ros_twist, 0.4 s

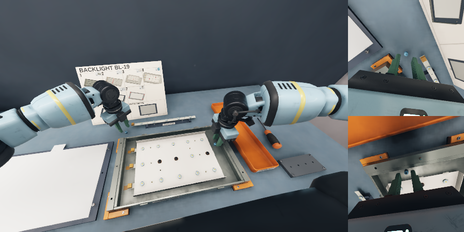R 437 -259 46, 1 1 -100, -100 0 -1, 26. L 591 166 47, 0 -1 -100, 70 -71 1, 30. Base. Head -10 45. Camera 181 -14 494, 70 -13 -70, -18 -98 0

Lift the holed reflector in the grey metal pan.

right_twist: {linear: {x: -0.001, y: -0.002, z: 0.102}, angular: {x: 0.00, y: 0.00, z: 0.00}}
right_gripper: {position: 0.026}
left_twist: {linear: {x: -0.113, y: -0.086, z: 0.089}, angular: {x: 0.01, y: 0.00, z: -0.88}}
left_gripper: {position: 0.030}
cmd_vel: {linear: {x: 0.000, y: 0.000}, angular: {z: 0.000}}
head: {pan: 0.00, tilt: 0.00}
